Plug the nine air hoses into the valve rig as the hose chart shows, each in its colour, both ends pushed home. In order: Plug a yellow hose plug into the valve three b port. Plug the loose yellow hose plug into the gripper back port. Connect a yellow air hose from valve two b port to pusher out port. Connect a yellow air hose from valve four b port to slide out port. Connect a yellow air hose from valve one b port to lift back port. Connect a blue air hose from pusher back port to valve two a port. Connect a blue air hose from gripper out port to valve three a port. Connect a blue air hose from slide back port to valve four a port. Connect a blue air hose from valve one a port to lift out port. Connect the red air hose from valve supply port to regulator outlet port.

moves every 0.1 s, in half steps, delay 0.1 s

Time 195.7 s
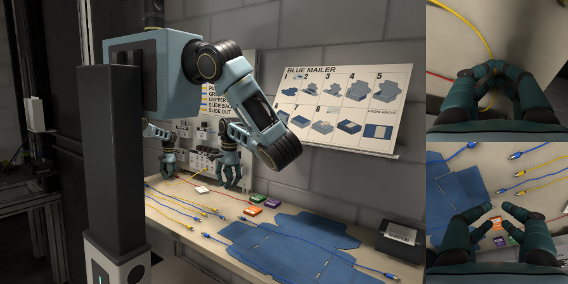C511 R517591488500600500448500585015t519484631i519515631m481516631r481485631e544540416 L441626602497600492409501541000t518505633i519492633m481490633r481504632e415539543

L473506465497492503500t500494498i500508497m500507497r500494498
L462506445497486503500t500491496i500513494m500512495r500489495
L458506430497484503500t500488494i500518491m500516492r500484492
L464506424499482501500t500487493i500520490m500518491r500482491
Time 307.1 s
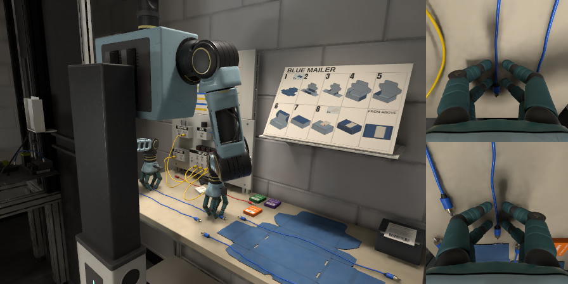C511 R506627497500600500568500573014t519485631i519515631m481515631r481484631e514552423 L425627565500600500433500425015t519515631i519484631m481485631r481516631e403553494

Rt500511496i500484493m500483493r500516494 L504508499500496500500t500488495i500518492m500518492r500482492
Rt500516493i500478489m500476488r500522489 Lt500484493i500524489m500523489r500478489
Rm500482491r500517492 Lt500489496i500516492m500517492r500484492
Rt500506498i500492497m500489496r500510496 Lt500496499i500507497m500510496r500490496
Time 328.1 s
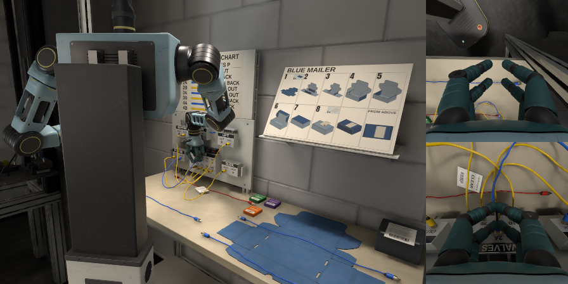C511 R481594578505600507426500568000t519495630i519505629m481506630r481496629e509530505 L387591526500600500424500565014t519515631i519485631m481484631r481516631e346546463

Rt500495500i500504500m500503499r500495500
R503498494t500490502i500511502m500510501r500488503 L504500499501498501500
R495484489r500489503 L506502506501488501500
R484472480500500500500t500495501m500509502 L508506514500474500500
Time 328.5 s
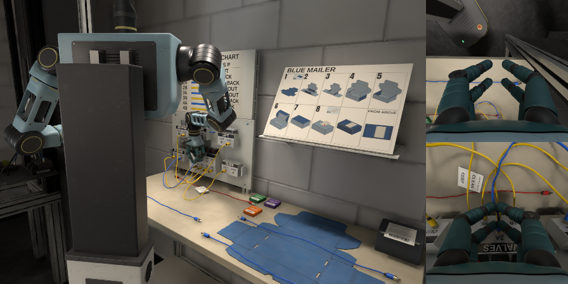C511 R482594577506600507427500568002t519490630i519508630m481509630r481492629e510530504 L388591526500600500424500565014t519515631i519485631m481484631r481516631e346546463

R468472464m500504501 L512510524500460500500
R457480449499500501500 L515512527500454500500
R438490429497500503500 L516512532501448499500
R423494413 L518514533503446500500e556520516
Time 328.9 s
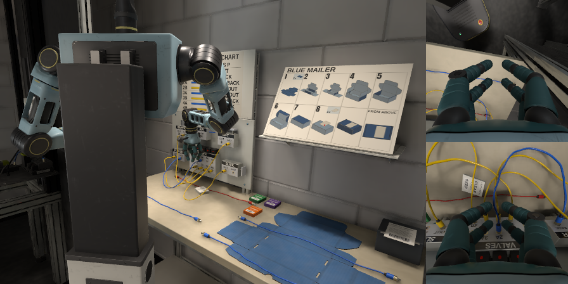C511 R477590572506600507427500568014t519485631i519515631m481516631r481485631e512532502 L389593530500600500412500548014t519515631i519485631m481484631r481516631e351549465

R411498392494506503500 L519514537501444501500
R414504375494516503500m500499500 L519516537501444501500
R438512363493538504500 L520514539500444500500
R470520361496558504500e512546420 L520514539503444500500
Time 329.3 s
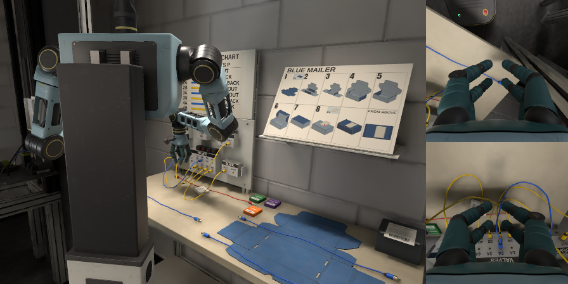C511 R462590555505600505429500571014t519485631i519515631m481516631r481485631e511539495 L392596537500600499401500516014t519515631i519485631m481484631r481516631e361552468

R506526367496576504500 L520514539503444500500
R532530376496584504500 L519514540503444500500
R547532384497586503500 L520514542501444501500
R551532388497586503500 L519514543501446501500
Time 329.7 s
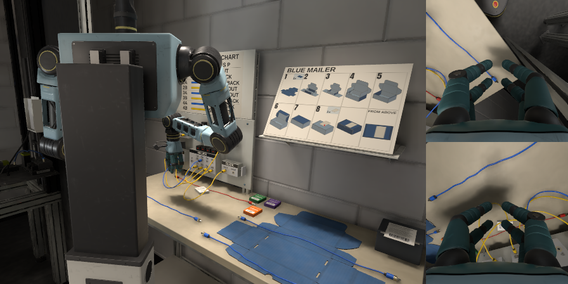C511 R461594532503600502463499593014t519485631i519515631m481515631r481485631e514546478 L396599544500600500402500481014t519515631i519485631m481484631r481516631e370553473

R552530390499586501500 L517514544501446501500
R552530390499586501500 L516514543501446499500
R555530390499586501500 L514512541501448499500
R555528393500582503500 L515512539503452500500
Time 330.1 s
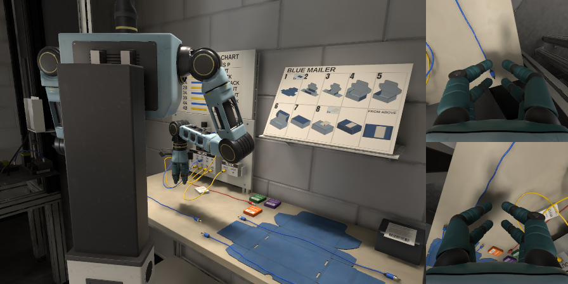C511 R470599512502600500516500599015t519485631i519515631m481515631r481485631e521548456 L399602553500600499414499449014t519515631i519485631m481484631r481516631e378553479

R551526405501574501500 L512510533503458500500
R543522420500562500500 L511508529503464500500
R527514450500540500500 L505504517
R512506475 L501502510500490500500
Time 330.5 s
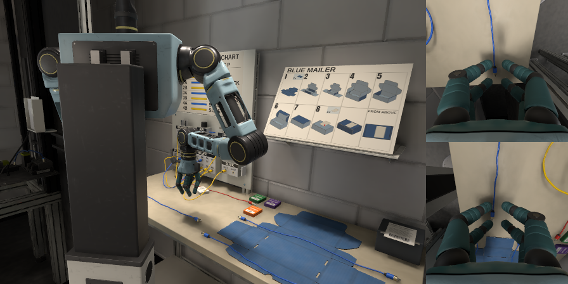C511 R479604495500600500559500581015t519485631i519515631m481515631r481485631e527543436 L401604559500600500431500427014t519515631i519485631m481484631r481516631e384551485

R502500493500504497500
hold
hold
R497500497500500500500
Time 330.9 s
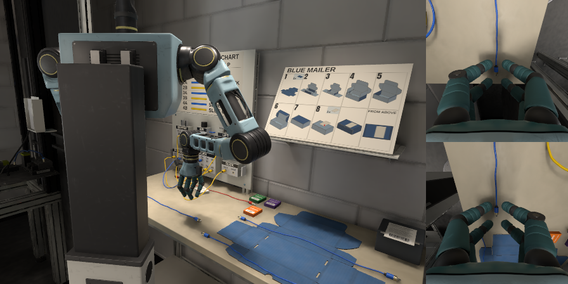C511 R481605492500600500565500576015t519485631i519515631m481515631r481485631e527541432 L402605561500600499435500424014t519515631i519485631m481484631r481516631e385551486

hold
L499498496
L496498496
hold
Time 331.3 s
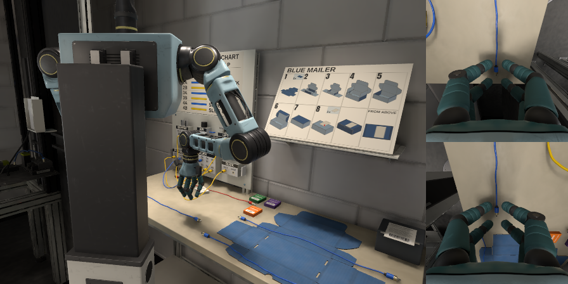C511 R481605492500600500565500576015t519485631i519515631m481515631r481485631e527541432 L402604560500600500434500425014t519515631i519485631m481484631r481516631e385551486

hold
L499500499
hold
hold
R499538499 L501538501503498500500
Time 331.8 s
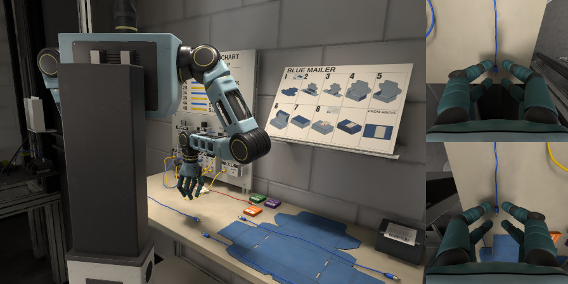C511 R481605492500600500565500576015t519485631i519515631m481515631r481485631e527541432 L401604560500600500434500425014t519515631i519485631m481484631r481516631e385551486

R496576498500502500500 L501576504503496500500
R496598498 L501600504
R497594497e483514511 L500596503
R497576497e487510512 L499578501
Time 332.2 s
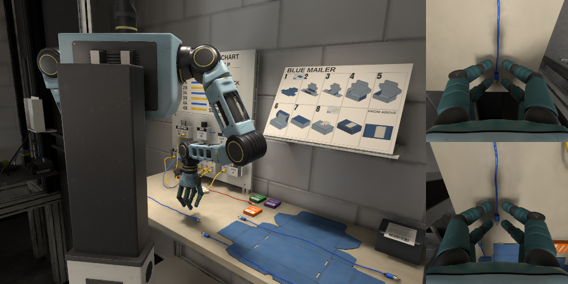C511 R480617492500600499566500575015t519485631i519515631m481515631r481485631e525543433 L402617561500600500436500423014t519515631i519485631m481484631r481516631e385551487

R499558496 L499558499
R500532497 L499534499
R500514497
hold
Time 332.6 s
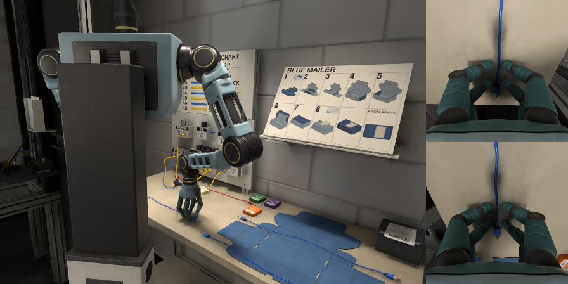C511 R480627492500600500566500575014t519485631i519515631m481515631r481485631e522545435 L402627561500600500436500423014t519516631i519485631m481484631r481516631e385550490

Rm500501500
Rr500499500
Rt500501500i500499500m500499500r500501500 Lt500497500i500503500m500504500r500497500
R499506499t500506498i500491497m500491497r500509497 L499506496t500495498i500508497m500508497r500492497
R499508499500498500500t500512495i500482492m500482492r500518492 L499508496t500489496i500517493m500517493r500483493
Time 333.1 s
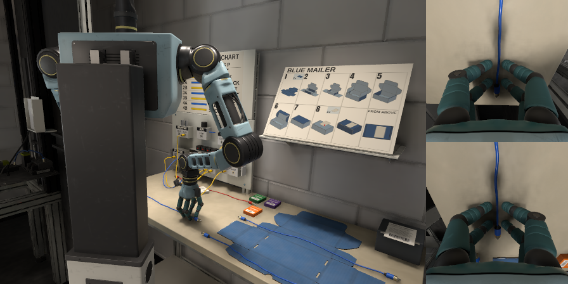C511 R480627492500600500566500575014t519485631i519515631m481515631r481485631e522545435 L402627561500600501436501423013t519515631i519486631m481486631r481514631e385550490

Rt500515493i500476488m500477488r500524488 Lt500485493i500523489m500522489r500478489
R500504500i500481491m500482491r500518491 Lt500488495i500517491m500517491
Rt500505498i500490496m500488495r500512495 Lt500492497i500512494m500515493r500485493
Li500511495m500514494
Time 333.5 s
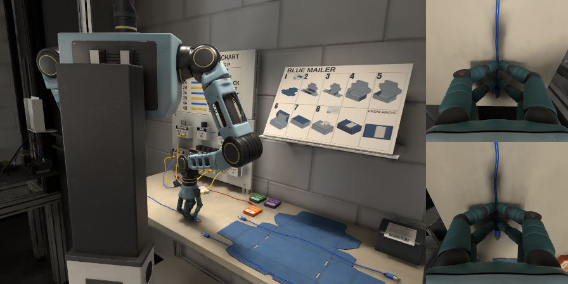C511 R480627492500600500565500576000t519492628i519506628m481508628r481492628e522545435 L401627561500600501436501423000t519508628i519495627m481492628r481508628e385550490

Ri500491496 Lt500493497i500510495m500513494r500486494
Rt500507498i500489495m500486494r500514494 Lt500492497i500512494m500515493r500484493
Rt500509496i500485492m500483491r500518491 L500504497t500490496i500514492m500517491r500482491
Rt500510496m500482491 Li500515492m500518491
Ri500484491r500519490
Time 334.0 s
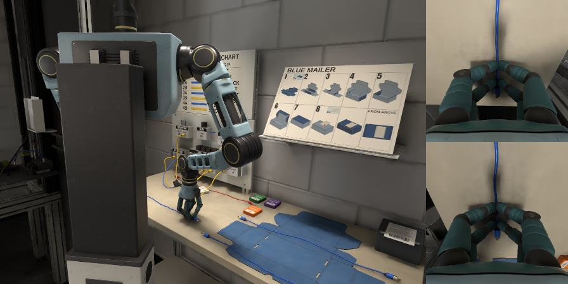C511 R480627492500600500565500576000t519493628i519505628m481508629r481492629e522545435 L401627561500600501436501423000t519508628i519495628m481492629r481508629e385550490

L501504499r500482491
R500502500m500481490 L501502499
R500500500 L501500499t500490495
R500498500 L501498499r500481490
R500496500 Lt500489495
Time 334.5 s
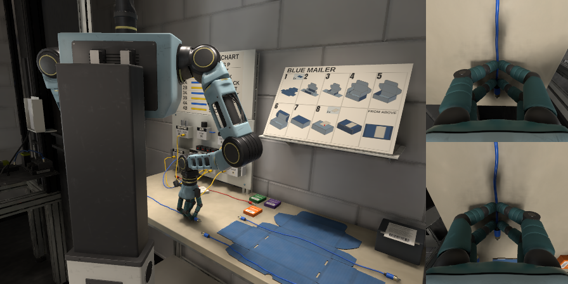C511 R480627492500600500565500576000t519493629i519505628m481508629r481492629e522545435 L401627561500600501436501423000t519508629i519495628m481492629r481508629e385550489

Rt500508497i500487494m500484493r500516493 L500496497t500492497i500512494m500515493r500484493
R501492499t500503499i500494497m500491497r500509497 L500492497t500496499i500506498m500509496r500491496
R500472497t500502500i500496499m500493498r500507498 L499478496t500498500i500504499m500507498r500493498
R499448499i500495498m500492497r500508497 L500462497t500497499m500507497r500493497
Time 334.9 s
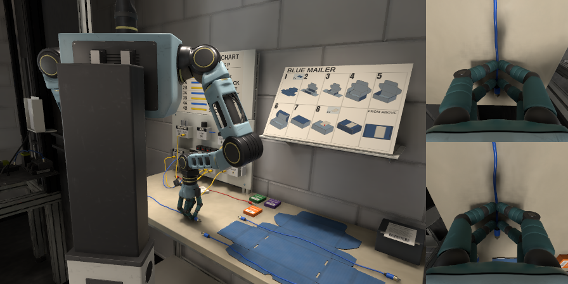C511 R480626492500600500565500576000t519493629i519506629m481508630r481492630e522545435 L402627561500600501436500423000t519508629i519495628m481492629r481508629e385550489

R497416500t500503499 L499442499i500505498m500508497r500492497e507504487
R496392501500496500500t500505497i500492496m500489495r500511495 L500424497t500494498i500508497m500511496r500490496
R490370515499484499500t500507497i500489495m500487494r500514494 L501404499500502500500t500493497i500510495m500513494r500487494
R482366533499470499500t500508497i500487494m500484493r500516493 L504392499499508501500t500491496i500512494m500515492r500485492
